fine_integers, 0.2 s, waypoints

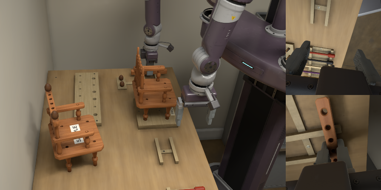R 181 -430 29, -1 1 -100, -41 -91 0, 17. L 361 83 203, 0 0 -100, -91 42 -1, 90. Base. Camera 970 667 925, -45 -65 -61, -84 53 6
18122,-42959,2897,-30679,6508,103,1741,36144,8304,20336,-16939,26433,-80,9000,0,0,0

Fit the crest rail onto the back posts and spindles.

18162,-42969,3986,-30679,6511,103,7,36154,8269,20336,-16937,26433,-79,9000,4,-2,5
